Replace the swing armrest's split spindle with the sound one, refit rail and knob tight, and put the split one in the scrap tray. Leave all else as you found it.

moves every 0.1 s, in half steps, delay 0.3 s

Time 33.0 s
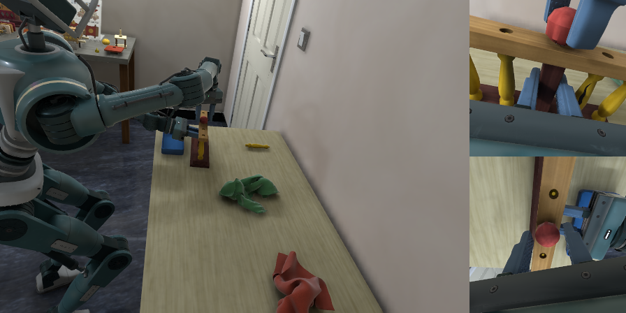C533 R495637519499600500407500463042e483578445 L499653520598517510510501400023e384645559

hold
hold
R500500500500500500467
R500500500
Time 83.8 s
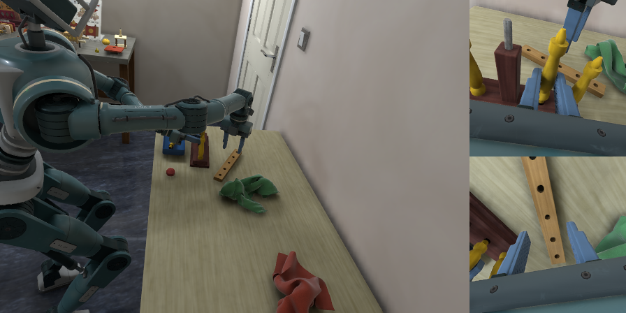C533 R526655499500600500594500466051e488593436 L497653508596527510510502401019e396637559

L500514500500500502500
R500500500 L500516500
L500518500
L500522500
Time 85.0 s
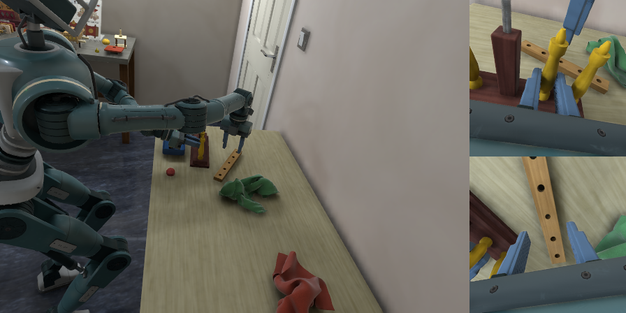C533 R526655499500600500594500466051e488593435 L497657507596526510510502400019e395639558

L500502500500500504500
hold
hold
hold
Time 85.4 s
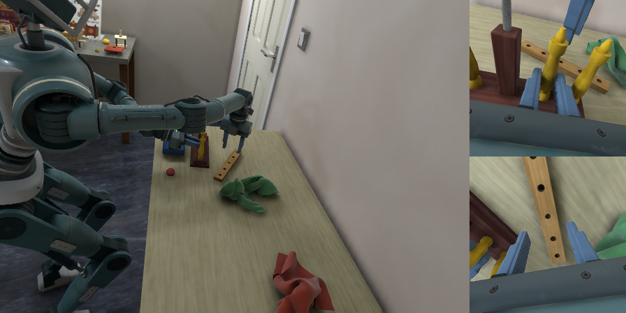C533 R526655499500600500594500466051e488593435 L498658507596525510510502401019e395639558

hold
L500502500498500504514
hold
L500500502500500502500
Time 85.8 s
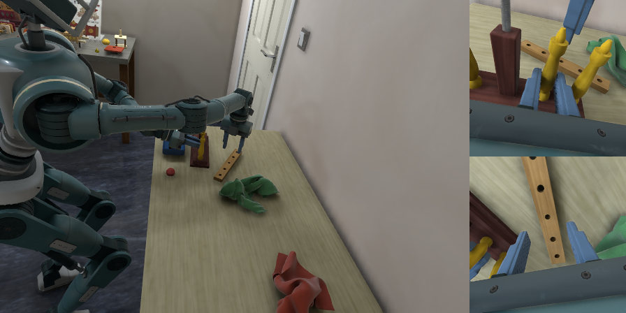C533 R526655499500600500594500466051e488593435 L498658507596526510510502401019e395639558

hold
R500502500 L498500500
R500508500 L492498498
R500516500 L482500501
R500526500 L468500501
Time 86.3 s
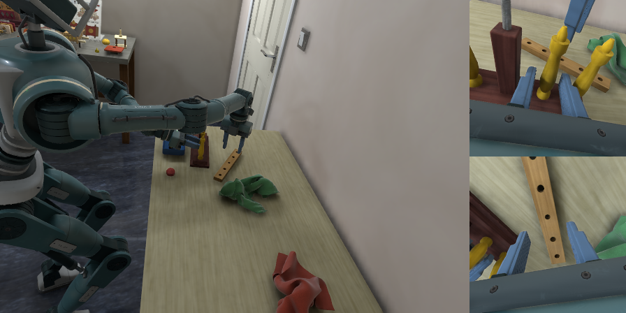C533 R526655499500600500594500466051e488593435 L497658508596528510510502400033e395639558

R500534500 L460496505500500498509
R500542500498500500500 L461490517500500494500
R500546500 L469486533500500492500
R500542500 L487484544500500490500
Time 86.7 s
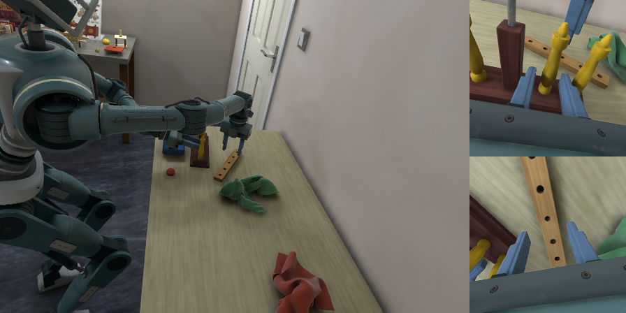C533 R526658499500600500594500466051e488594436 L494658508596528510510502400033e393639559

R500538498 L507484546500500490500
R500532498 L527488539500500492500
R500526500 L537492529
R500516500 L541496517500500498500
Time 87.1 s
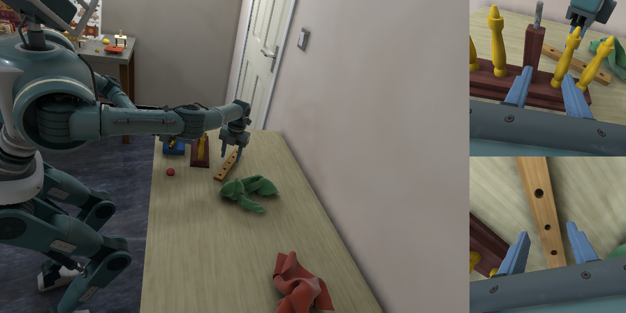C533 R526666499500600499594500466051e487599437 L488655514597523510510501400042e385638565

R500510500 L536500507500500498500
L526502503
L514502502
L506500500
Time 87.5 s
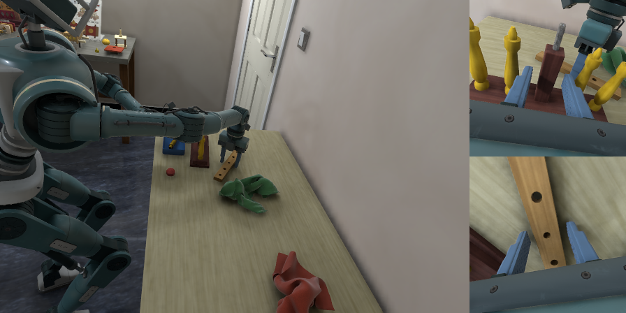C533 R526672499500600499594500466051e486602438 L494653520598519510510501400042e386636566

hold
hold
R500500500500500500460 L500500500500500500460
R500500500500500500460 L500500500500500500460
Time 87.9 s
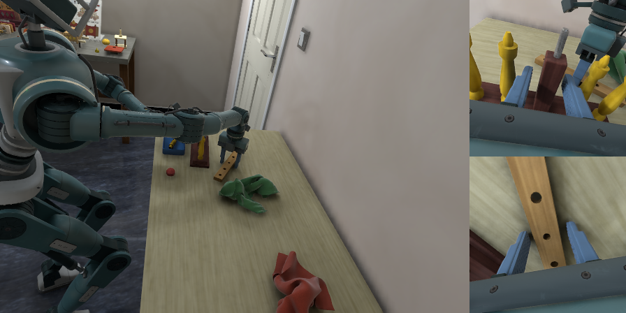C533 R526672499500600499594500466051e486602438 L498654520598519510510500400042e388637564

R500500500500500500460 L500500500500500500460
R500500500500500500461
L500502500500500500460
hold
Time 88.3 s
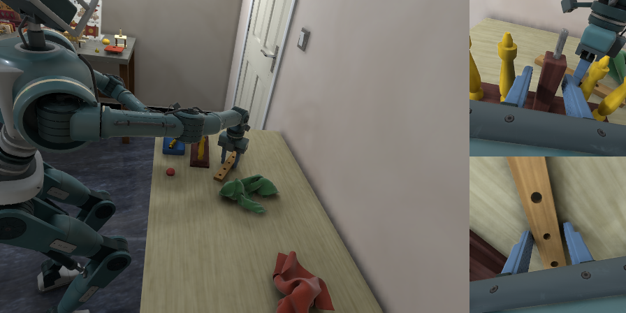C533 R526672499500600499594500466039e486602438 L498654520598519510510500400042e388637564

hold
hold
hold
hold
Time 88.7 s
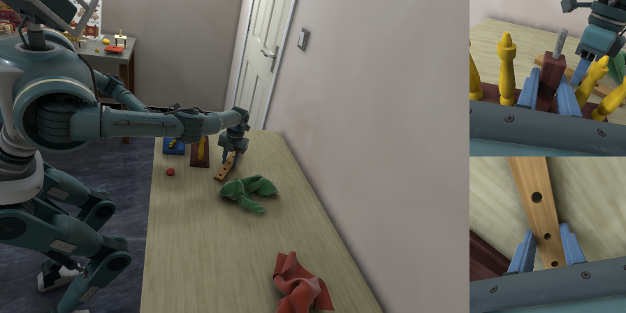C533 R526672499500600499594500466033e486602438 L498654520598519510510500400023e388637564

R500496500
R500490500
R500480500
R498468502
R496448502500496500500
R492430504500492500500
R482412507500488500500
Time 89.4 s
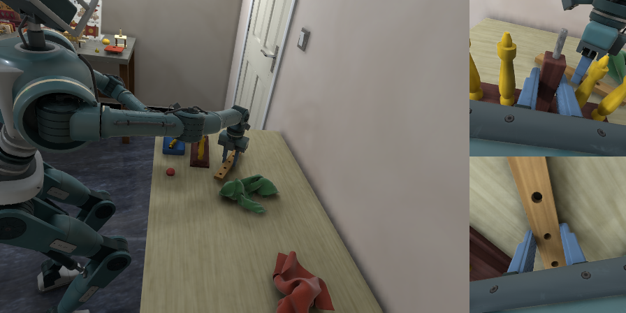C533 R526671499500600499594500466033e487601438 L498654520598519510510500400022e388637564

R470398511500484500500
R458392515500480502500
R445394522500476502500
R429404528500472502500
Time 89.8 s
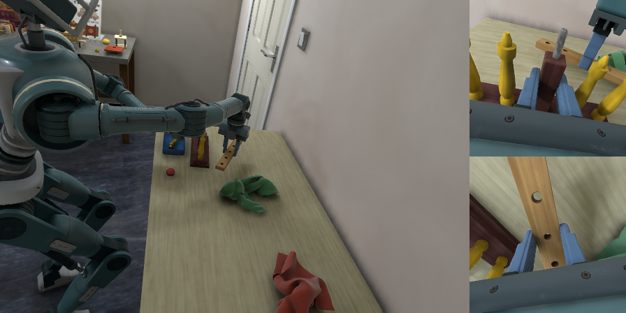C533 R523654501500600499596499472033e488591435 L498654520598519510510500400022e388637564

R415420533500468502500
R405444535500470502500
R401470537500474502500
R411492535498480502500
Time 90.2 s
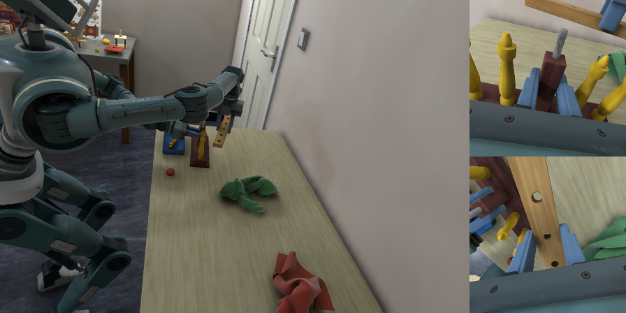C533 R513635504500600499599500487033e487583434 L498654520598519510510500400022e388637564

R429506528500488500500
R451512520500494500500
R470514511
hold
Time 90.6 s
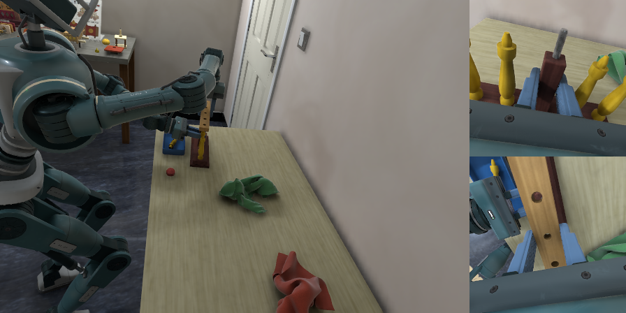C533 R494627512499600499600501506033e485578438 L498654520598519510510500400022e388637564

R496504502
hold
hold
R506500502
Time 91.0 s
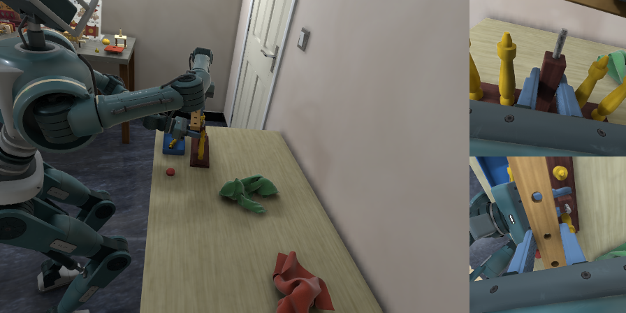C533 R486630515499600499600501509033e484579441 L498654520598519510510500400022e388637564

R510502504
R518506507
R524508511
R528512513498498498500
R528514511
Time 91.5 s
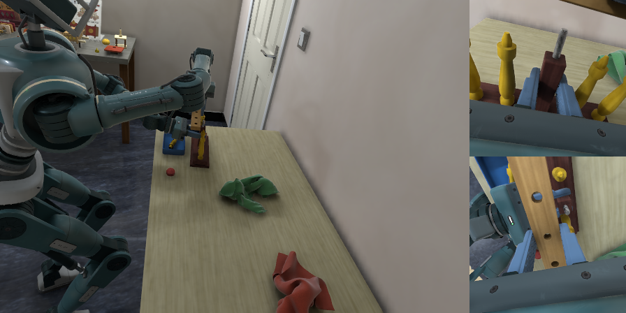C533 R487630515499600499600501509033e484579442 L498654520598519510510500400022e388637564

R524516509
R516514508
R508510504
R504506502
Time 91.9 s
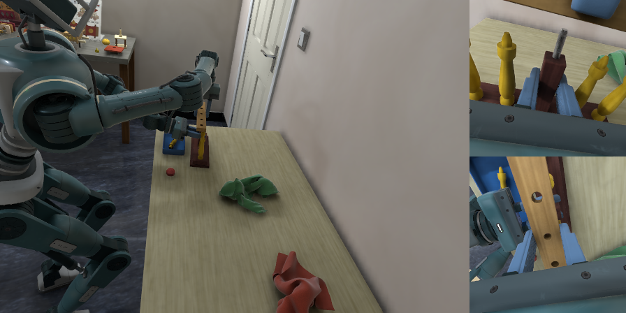C533 R492632518500600498600500509033e482581445 L498654520598519510510500400022e388637564

hold
hold
hold
R500500500
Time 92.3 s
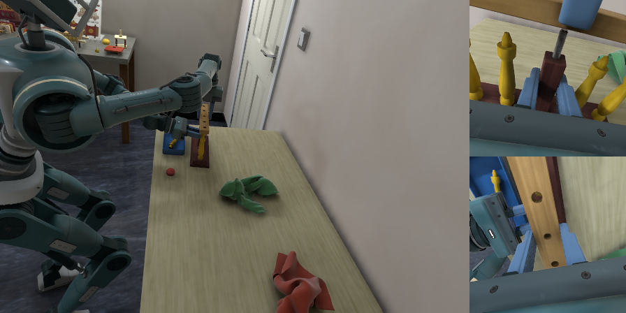C533 R495635518500600498600500510033e482582446 L498654520598519510510500400022e388637564

R500502500
R500504498
R500508498
R500512500
R500512500
R500512500
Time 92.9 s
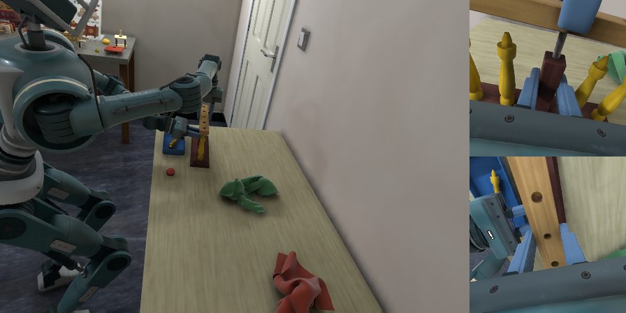C533 R495635518500600498600500509033e482583446 L498654520598519510510500400022e388637564

R500514500
R500516500
R500516498
R500516498
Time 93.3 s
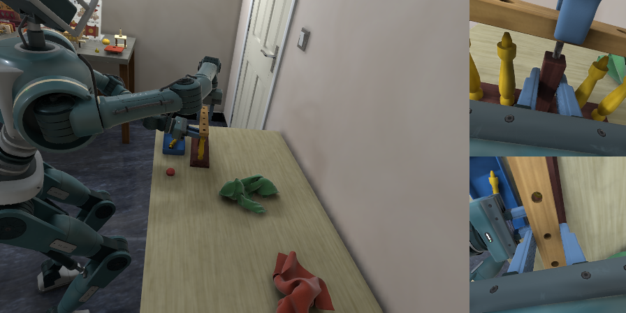C533 R495637518500600498600500509033e482583445 L498654520598519510510500400022e388637564

R500518498
R500518498
R500518498
R500516500
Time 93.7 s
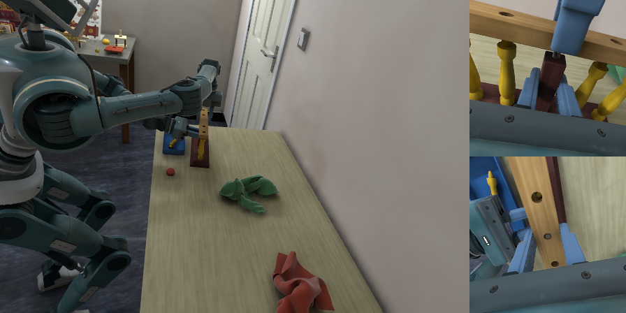C533 R495640518500600498600500509033e482585445 L498654520598519510510500400022e388637564

R500516500
R500516500
R500518498
R500522498
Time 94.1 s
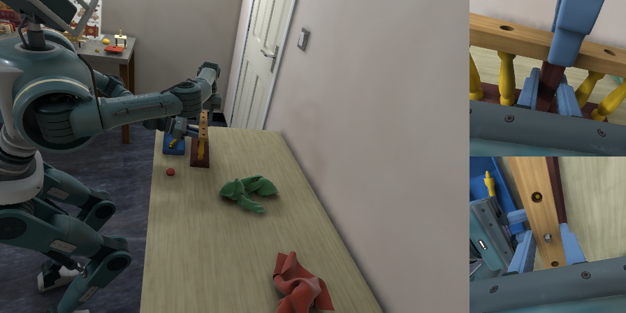C533 R495642518500600498600500509033e483586445 L498654520598519510510500400022e388637564

R500526498
R500528498
hold
R500502500 L502502502
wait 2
R500502500
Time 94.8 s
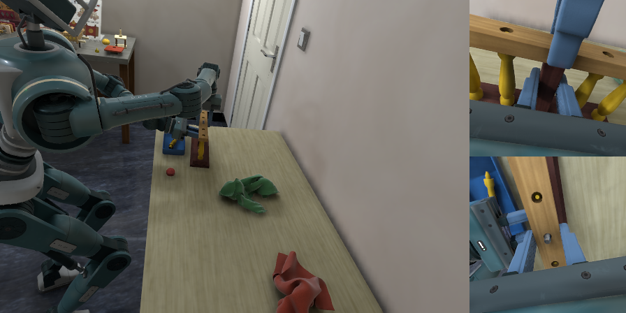C533 R495643518500600499600500509033e483586445 L498654520598518510510500400022e388637564

hold
hold
R500502498498500500517
hold
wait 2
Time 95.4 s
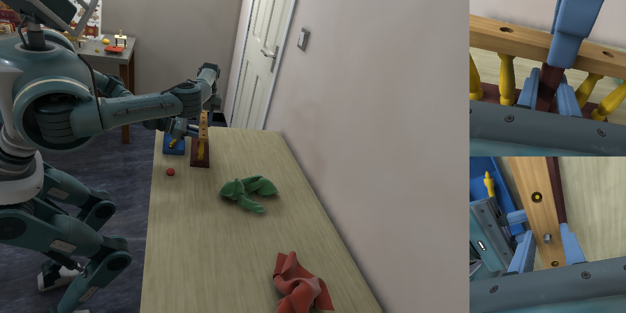C533 R495643518500600499600500509033e483586445 L498654520598519510510500400022e388637564

R500498502
R500494500
R500488500
R500478496500496500500
